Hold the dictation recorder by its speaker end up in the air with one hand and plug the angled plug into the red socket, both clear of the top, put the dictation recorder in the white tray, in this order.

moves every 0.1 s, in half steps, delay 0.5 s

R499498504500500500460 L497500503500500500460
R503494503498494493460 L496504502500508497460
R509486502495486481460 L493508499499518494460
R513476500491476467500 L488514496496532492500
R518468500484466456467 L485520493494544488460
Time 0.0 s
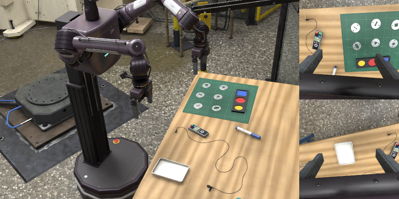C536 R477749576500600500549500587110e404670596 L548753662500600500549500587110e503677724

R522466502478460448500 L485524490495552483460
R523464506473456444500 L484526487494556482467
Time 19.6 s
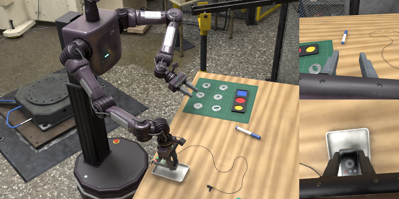C536 R507810549523597489456500410037e428763606 L539781645576535446441504420042e520723754

R501496506 L499498504
R501496506
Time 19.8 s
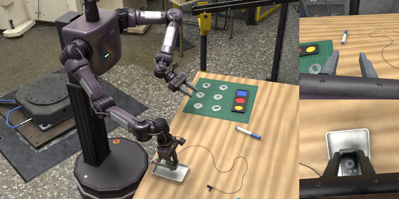C536 R507810549523597489456500410037e428763606 L539781645576535446441504420042e520723754

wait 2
R507504501
R515512497
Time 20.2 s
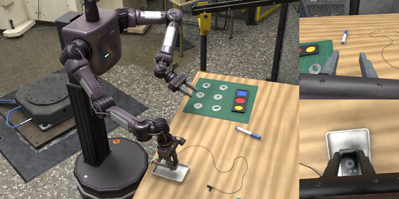C536 R507810549523597489456500410037e428763606 L539781645576535446441504420042e520723754

R521520494500500503500 L500500503
R520524491
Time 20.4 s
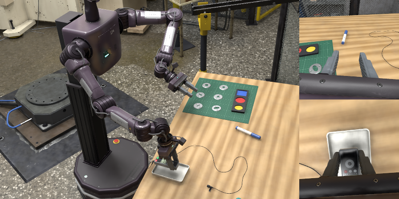C536 R507810549523597489456500410037e428763606 L539781645576535446441504420042e520723755

R512524494
R503520500
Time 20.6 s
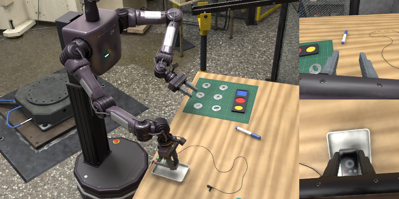C536 R508810549523597489456500410037e428763606 L539781645576535446441504420042e520723755

R499516504
R497510503500500500517
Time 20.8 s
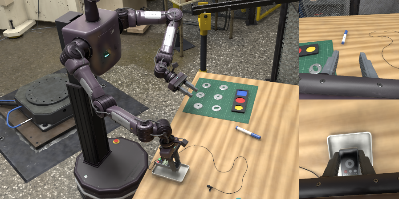C536 R510813548522597489456500410037e429761605 L539781645576535446441504420042e520723755

R497504503
hold
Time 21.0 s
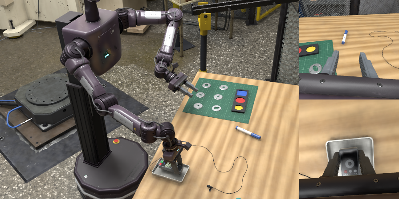C536 R512816547521597490456500410037e431758604 L540781645576535446441504420042e520723755

hold
hold
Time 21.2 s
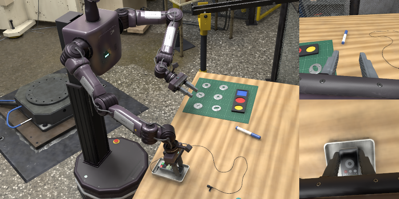C536 R513818547521597489456500410037e431757603 L540781645576535446441504420042e520723755

hold
hold
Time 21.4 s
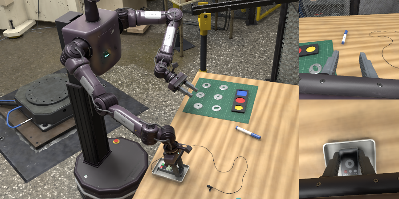C536 R513819546521597489456500410037e431757603 L539781645576535446441504420042e520723754

hold
hold
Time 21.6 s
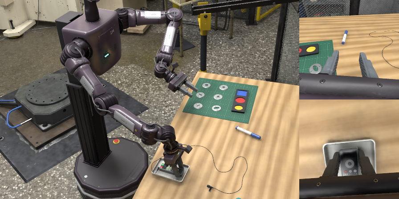C536 R513819546521597489456500410038e431757603 L540781645576535446441504420042e520723754

R498482506e503502505
R498466506
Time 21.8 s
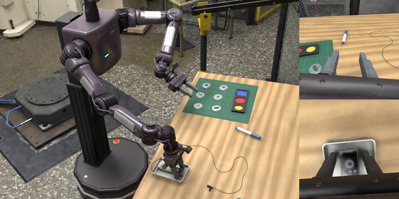C536 R513820546521597490456500410054e431757603 L540781645576535446441504420042e520723755

R496448505
R493432505
R490418510
R486412511
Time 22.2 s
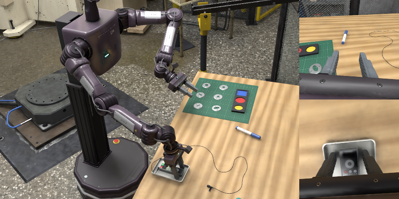C536 R513820546521597490456500410054e431757603 L540781645576535446441504420042e520723755

R487424510
R488442508
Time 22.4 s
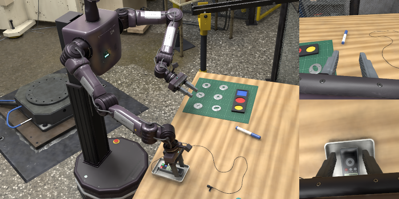C536 R513817547521597490456500410054e431758604 L540781645576535446441504420042e520723755

R492468506
R496488505
